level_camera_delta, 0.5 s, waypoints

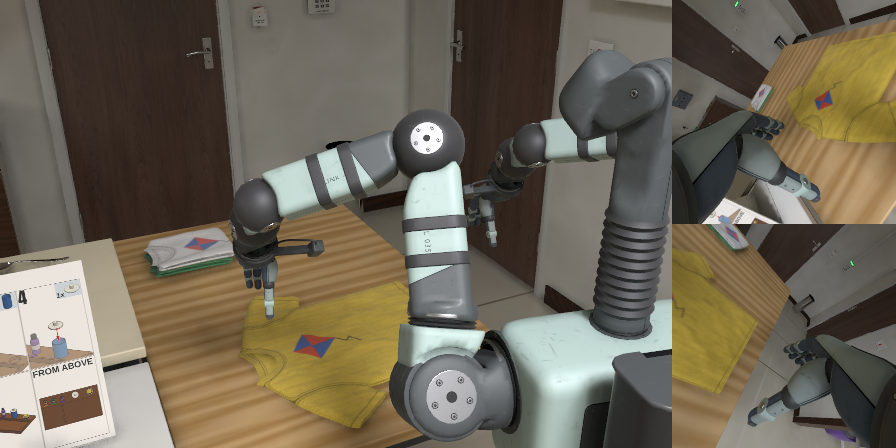R 263 557 1202, 0 100 0, -19 0 98, 81, tips 13 -10 103, 18 89 104, 3 90 105, -11 90 102. L -127 557 972, 0 100 0, 19 0 -98, 81, tips 13 10 103, 18 -89 104, 3 -89 105, -11 -90 102. Base. Camera 832, -1 41 91, 100 3 0

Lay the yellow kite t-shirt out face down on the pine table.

R503500501 L503499499 B506421591
